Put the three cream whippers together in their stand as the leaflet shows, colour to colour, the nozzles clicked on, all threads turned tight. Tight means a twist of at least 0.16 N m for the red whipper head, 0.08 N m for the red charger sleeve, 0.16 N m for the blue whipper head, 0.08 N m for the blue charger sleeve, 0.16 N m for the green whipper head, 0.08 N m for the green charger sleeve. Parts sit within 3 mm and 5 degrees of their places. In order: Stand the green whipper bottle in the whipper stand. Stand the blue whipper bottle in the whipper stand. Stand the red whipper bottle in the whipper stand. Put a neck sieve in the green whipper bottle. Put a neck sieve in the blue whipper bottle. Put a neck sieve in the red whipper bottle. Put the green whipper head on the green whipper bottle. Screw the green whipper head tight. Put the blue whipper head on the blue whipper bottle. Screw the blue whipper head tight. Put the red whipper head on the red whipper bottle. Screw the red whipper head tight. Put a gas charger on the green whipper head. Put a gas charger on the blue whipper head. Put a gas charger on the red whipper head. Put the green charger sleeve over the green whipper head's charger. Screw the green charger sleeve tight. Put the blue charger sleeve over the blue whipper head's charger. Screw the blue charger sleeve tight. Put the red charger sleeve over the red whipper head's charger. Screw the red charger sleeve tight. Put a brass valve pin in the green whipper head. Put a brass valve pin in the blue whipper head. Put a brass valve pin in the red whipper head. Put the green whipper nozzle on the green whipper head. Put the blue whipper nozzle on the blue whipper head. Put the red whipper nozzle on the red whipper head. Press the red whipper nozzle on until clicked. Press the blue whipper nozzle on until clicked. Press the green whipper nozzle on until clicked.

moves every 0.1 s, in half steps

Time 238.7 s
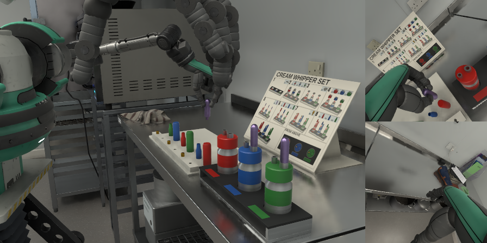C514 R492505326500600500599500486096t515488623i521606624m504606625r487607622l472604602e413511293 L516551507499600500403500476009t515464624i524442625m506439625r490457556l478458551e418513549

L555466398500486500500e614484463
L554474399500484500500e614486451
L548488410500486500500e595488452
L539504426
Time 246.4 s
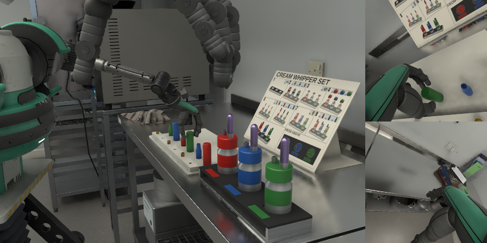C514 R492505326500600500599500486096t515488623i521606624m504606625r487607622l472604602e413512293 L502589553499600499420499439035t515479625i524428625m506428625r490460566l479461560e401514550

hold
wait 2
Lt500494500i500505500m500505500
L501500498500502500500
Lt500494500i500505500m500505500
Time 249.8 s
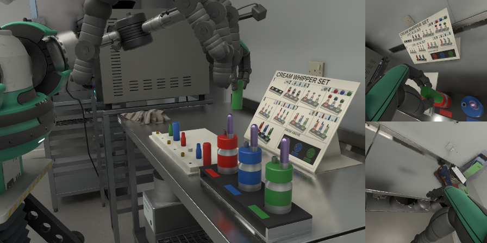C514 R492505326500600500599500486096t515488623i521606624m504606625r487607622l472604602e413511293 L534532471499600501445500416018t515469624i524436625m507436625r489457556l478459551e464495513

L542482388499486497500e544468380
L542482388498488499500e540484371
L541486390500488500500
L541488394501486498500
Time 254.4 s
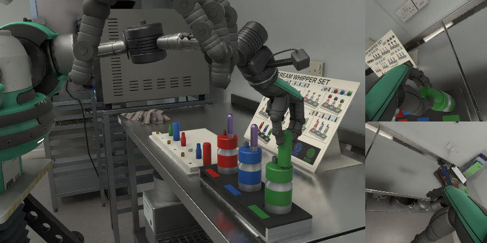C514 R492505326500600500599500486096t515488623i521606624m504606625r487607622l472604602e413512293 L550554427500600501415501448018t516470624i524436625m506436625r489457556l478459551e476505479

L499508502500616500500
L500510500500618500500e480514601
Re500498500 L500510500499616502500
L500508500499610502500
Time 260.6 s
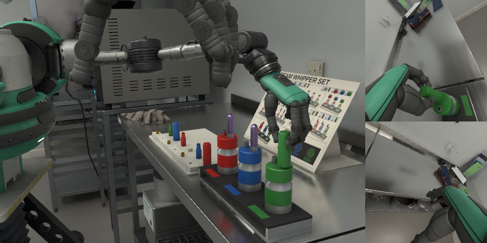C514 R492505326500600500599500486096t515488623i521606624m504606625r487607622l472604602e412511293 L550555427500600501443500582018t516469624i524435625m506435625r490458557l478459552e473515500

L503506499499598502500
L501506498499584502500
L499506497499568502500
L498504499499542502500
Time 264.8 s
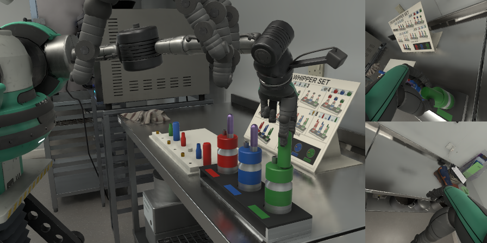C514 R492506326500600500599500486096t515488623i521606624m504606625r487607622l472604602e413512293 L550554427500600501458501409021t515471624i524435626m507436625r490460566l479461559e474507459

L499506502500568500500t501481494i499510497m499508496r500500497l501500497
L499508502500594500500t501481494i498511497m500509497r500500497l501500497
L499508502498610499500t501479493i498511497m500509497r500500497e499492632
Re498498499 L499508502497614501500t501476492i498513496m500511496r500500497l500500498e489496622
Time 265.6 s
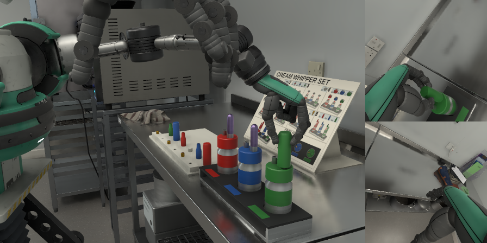C514 R492506326500600500599500486096t515488623i521606624m504606625r487607622l472604602e413512293 L549555427500600500403500522018t515470624i524436626m506436625r490460559l479461553e473506500

L501510503500606500500
L502510501499602502500
L502508501499600502500r499499499l500499499
L502508501499602502500
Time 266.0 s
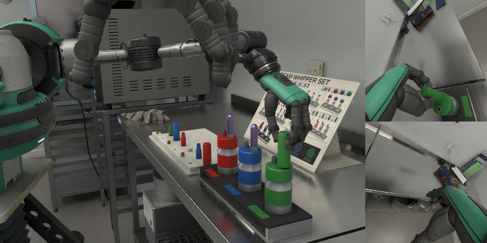C514 R492505326500600500599500486096t515488623i521606624m504606625r487607622l472604602e413512293 L550555427500600501440499580018t515470624i525437625m506436625r490459557l479460552e473514501

L502508501499602502500
L500508500499588502500i497513496r500498499l500499499
L500508500499572502500
L497508501499548502500
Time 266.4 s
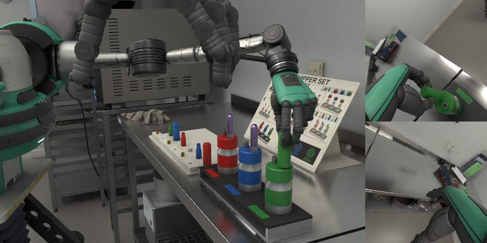C514 R492505326500600500599500486096t515488623i521606624m504606625r487607622l472604602e413512293 L550555427500600500496500600018t515470624i524436625m506436625r490457556l478458551e476515483

hold
L499508502502506501500
hold
hold
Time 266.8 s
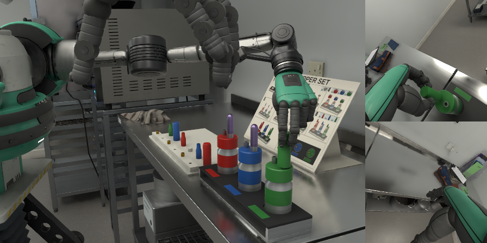C514 R492505326500600500599500486096t515488623i521606624m504606625r487607622l472604602e413512293 L550555427500600500506500600018t515470624i524436625m506436625r490457556l478458550e477513476

hold
Lt501483495i498510497m500508497
Lt500495499i499503499m500502499
Lt500501500i500499500m500499500
L499506502500496500500t500501500i500498500m500499500
L500502500502478501500t500501500i500498500m500498500
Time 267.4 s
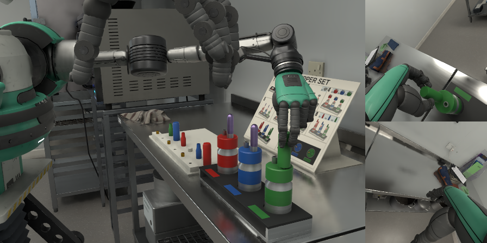C514 R492506326500600500599500486096t515488623i521606624m504606625r487607622l472604602e413512293 L550555427500600500506500600022t514472624i524435626m506435625r490457556l478458550e477513477

L500498500502454501500t500502500i500498500m500498500e494508586
L499496502501428503500t501504500i500495500m500495500r500501502l500501501
L497496501499408502500t501505500i500496500m500496500r500502504l500501503
L497498498498400499500t501503500r500504505l501502506
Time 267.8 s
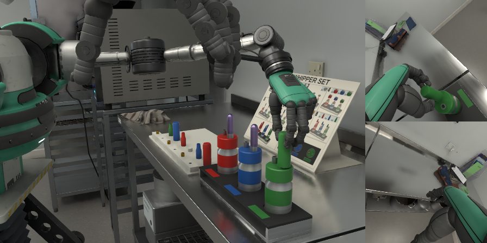C514 R492505326500600500599500486096t515488623i521606624m504606625r487607622l472604602e413512293 L550555428499600502462498592030t515476624i524430626m506431625r490458557l478459552e474514495

L496498495498400499500t500501500r500502506l500501504
L496498495498400499500r500500504e489456528
L497500496498396499500r500499503l500500502e500470500
L499500497500394500500r500500502
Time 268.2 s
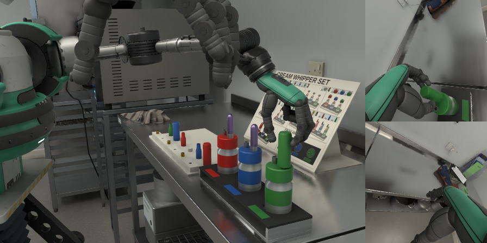C514 R492506326500600500599500486096t515488623i521606624m504606625r487607622l472604602e413512293 L549555427499600501412499547032t515477624i524430626m506430625r490459563l478460556e472508503

L501498498500390500500r500500502
L501496498500386500500r500500502l501500502
L501500498500384500500
L499500497500382500500e517494391
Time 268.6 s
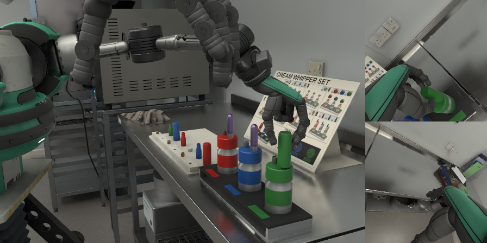C514 R492505326500600500599500486096t515488623i521606624m504606625r487607622l472604602e413512293 L550555427500600499404500473032t515477624i524430626m506430625r490459566l479460558e475505491

L499500497502382501500l500501501
L499498497502390501500
L497498498501408503500
L496502500501432503500
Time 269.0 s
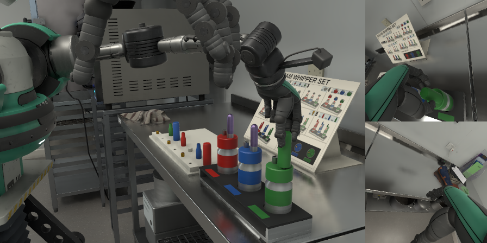C514 R492506326500600500599500486096t515488623i521606624m504606625r487607622l472604602e413512293 L550554427501600500447500415032t515477624i524430626m506430625r490459566l478461559e476507467

L496502500501464503500
hold
L499500502500498500500
hold
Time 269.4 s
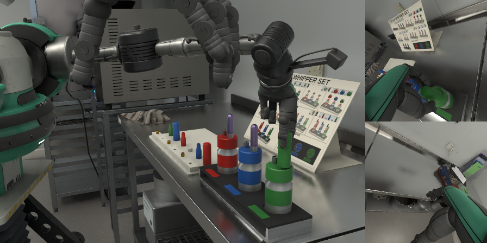C514 R492505326500600500599500486096t515488623i521606624m504606625r487607622l472604602e413512293 L550555427501600500462500408032t515477624i524430626m506430625r490459566l478461559e474508458

hold
L498498499t500499500i500502500m500501500
L499496497502502501500t500495500i500506500m500504500
hold
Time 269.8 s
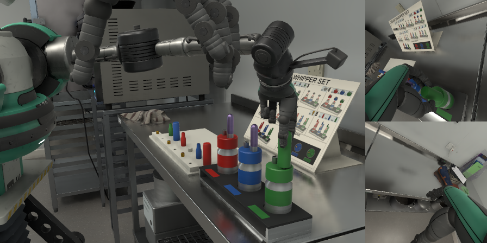C514 R492506326500600500599500486096t515488623i521606624m504606625r487607622l472604602e413512293 L550554427500600500461501408027t515474624i524433626m506432625r490459566l478461559e474508458

Lt500496500i500506500m500504500
Lt500496500i500501500m500504500
L500500500500504500500t500501500m500504500
L500502500500522500500t500499500i499503499m500500499e508492539
L500506500500544500500t501490497i499508498m500504498r500500499l501500499
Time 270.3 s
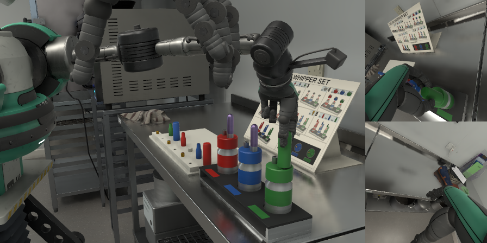C514 R492506326500600500599500486096t515488623i521606624m504606625r487607622l472604602e413512293 L550554427500600501456501410023t515473625i524435626m506435625r490459566l478461559e475507460

L499508502498576499500t501481494i498511497m500507497r500500497l501500497
L499508502498600499500e506486629
L499506502499612502500t501481494i498511496m500508497r500500497e495490628
L497506501499614502500t501479493i498513496m499509497r500500497l501499497
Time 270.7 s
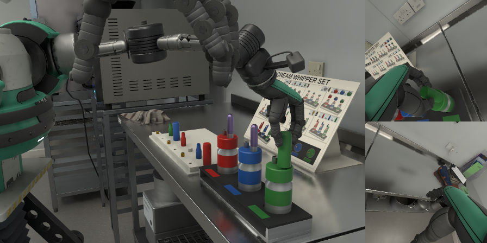C514 R492505326501600500599499486096t515488623i521606624m504606625r487607622l472604602e412511293 L550555427500600501412501452019t515470624i524436625m506436624r490460563l479461557e476504483

L499508502499616502500t502477492i498514495m499510496
L500506500499616502500r500500497e482520586
L502506501500612500500r500500497l500500498
L499506502498608499500t501477492i498513496l500500498
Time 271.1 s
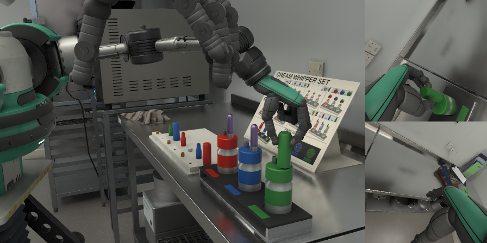C514 R492506326500600500599500486096t515488623i521606624m504606625r487607622l472604602e413512293 L549556427500600501404499528018t516470624i524437625m505436624r490460560l479460554e473508500

L501506503497604501500r500499497
L503506504499602502500e502534492
L502506501499602502500l500499499
L502506501499604502500
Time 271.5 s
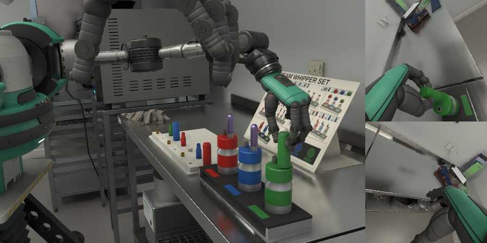C514 R492505326501600500599499486096t515488623i521606624m504606625r487607622l472604602e413511293 L550555427500600501445499584019t515470624i524436625m505436624r490459557l479460552e473514500

L503508499497598501500r499499499
L501506498500580500500
L500506500500562500500r499499499l500499499
L500506500499540502500
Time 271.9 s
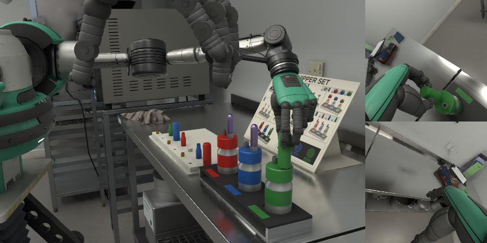C514 R492505326500600500599500486096t515488623i521606624m504606625r487607622l472604602e413511293 L550555427501600501498500600018t515470624i524437625m505436624r490458556l479459551e476515482

hold
L500506500502504501500
L499506502
hold
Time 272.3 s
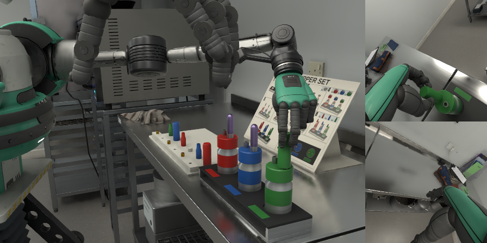C514 R492505326500600500599500486096t515488623i521606624m504606625r487607622l472604602e413511293 L550555427501600500507500600018t515470624i524437625m505436624r490458556l478458551e477513476

hold
hold
L500500500500500500500
hold
hold
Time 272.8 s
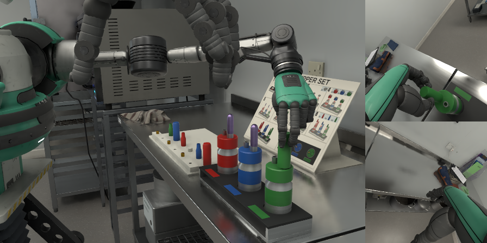C514 R492506326500600500599500486096t515488623i521606624m504606625r487607622l472604602e413512293 L550555427501600500507500600019t515470624i524437625m505436624r490458556l478458551e477513477

hold
L500500500500500500500
Lt500477492m501509497r500499500
hold
hold
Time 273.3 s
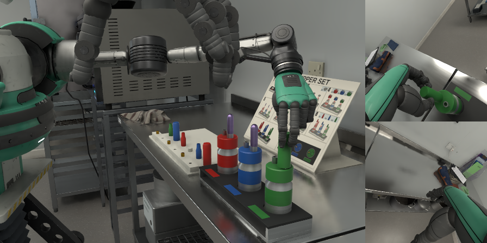C514 R492505326500600500599500486096t515488623i521606624m504606625r487607622l472604602e413511293 L550555427501600500507500600019t514470624i524437625m506436624r490457556l478458551e477513477

L500502500t500481494i499511497m500508497
L498506499501500503500t500493498i499504499m499503499
Lt501500500i500499500m499500500
L500504500502496501500t501501500i499498500m500499500
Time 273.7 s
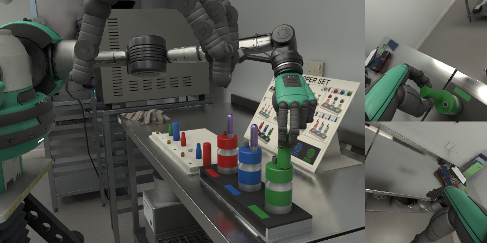C514 R492505326500600500599500486096t515488623i521606624m504606625r487607622l472604602e413511293 L550555427500600500507500600021t514472624i524436625m506436624r490457556l478458551e477513476

L502500501502478501500t501501500i500498500m500498500
L502496501502454501500t500502500i500497500m500497500
L501494503500428500500t500503500i500496500m500496500
L497494501498412499500t500503500m500497500
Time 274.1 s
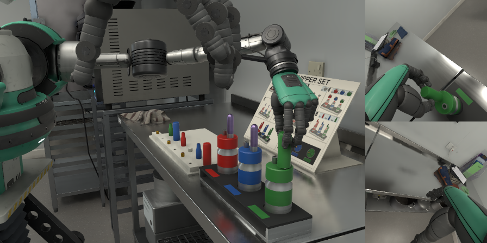C514 R492506326500600500599500486096t515488623i521606624m504606625r487607622l472604602e413512293 L550555427499600502479498598027t514474624i524433625m506432625r490457556l478458551e476516489

L496496500498402499500i500497500m500499500r500501502l500501501e479486587
L496496495498398499500t501501500m500499500r500502503l500501503
L497498496500396500500r500502507l501502506
L497500496499394502500m500499501e499484502
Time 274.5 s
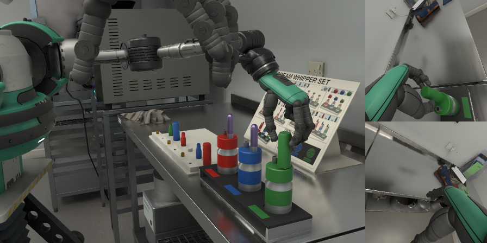C514 R492505326500600500599500486096t515488623i521606624m504606625r487607622l472604602e413512293 L549555427499600501422499562031t515476624i524430625m506430625r490459559l478460554e472512502

L501500498497392501500r500500503l500501502
L501500498498390499500r500500502l500500502
L501498498500386500500r500500502
L499498497502384501500
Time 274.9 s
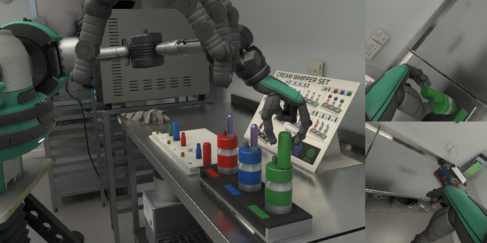C514 R492505326500600500599500486096t515488623i521606624m504606625r487607622l472604602e413512293 L550555427499600499400499492031t515476624i524430625m506430626r490459564l478461557e474510495

L499498497502384501500r500500502l500500502e518484389
L499500497502384501500e511484373
L499500497502390501500l501500501
L499496497502406501500l501500501
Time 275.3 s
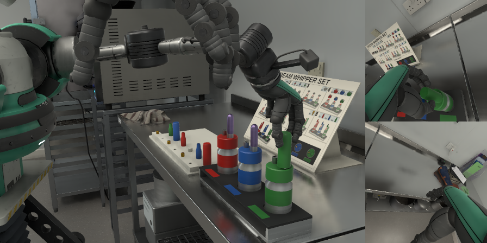C514 R492506326500600500599500486096t515488623i521606624m504606625r487607622l472604602e413512293 L551555427501600499435500424031t515476624i524430625m506430626r490459566l478461559e476508473

L496500500501430503500
L496502500501462503500
L496500500
hold
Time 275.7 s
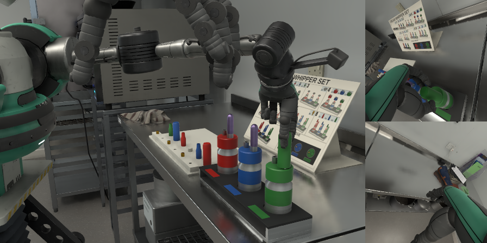C514 R492506326500600500599500486096t515488623i521606624m504606625r487607622l472604602e413512293 L550555427501600500462500407031t515476624i524430625m506430626r490459566l479461560e474509458

hold
Li500502500m500502500
L500500500t500496501i500505500m500505500
Li500505500m500506500
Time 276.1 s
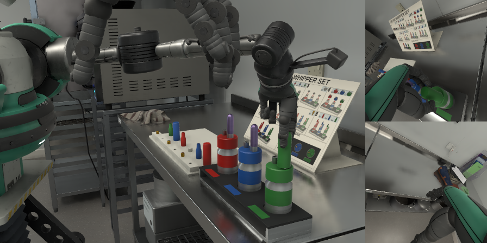C514 R492506326500600500599500486096t515488623i521606624m504606625r487607622l472604602e413512293 L550554427501600500462500408029t515476624i524432625m506432626r490459566l479461560e474509458

Lt500496500i500505500m500506500
Lt500494500i500505500m500501500
L499500502500504500500t500499500i500505500
L500502500500522500500t500495498i499502499m500504498
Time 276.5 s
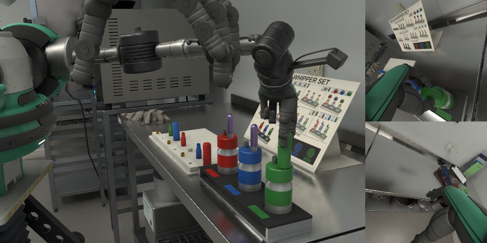C514 R492505326500600500599500486096t515488623i521606624m504606625r487607622l472604602e413512293 L550554427501600500461500408022t515472625i524436626m506434626r490459566l479461560e474509459

L500504500500546500500t501486496i499507498m500509497r500500498l500500498e511490575
L499508502500576500500t501484495i499507497r500500497
L499508502500600500500t501483495i499508497m500508497l501500497
L498510503500612500500t502481494i498509497m500509496r500500497e497500629
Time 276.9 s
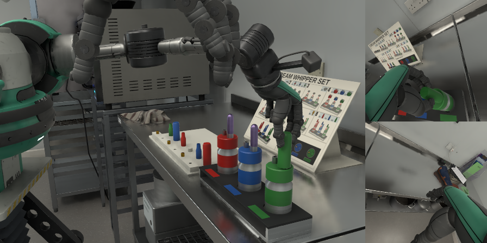C514 R492505326500600500599500486096t515488623i521606624m504606625r487607622l472604602e412511293 L550555427501600501424501436019t515471624i524437625m506436625r490459563l479461558e476507477

L497508501499616502500t502479493i498510497m500510496r500500497l501499497e489506618
L499508502499616502500t502477492i498511497m499511496e483514605
L500508500499614502500t502476491i498512496m499512495r500500497l500500498e481522583
L501508503499612502500t502476492l500500498e481522563
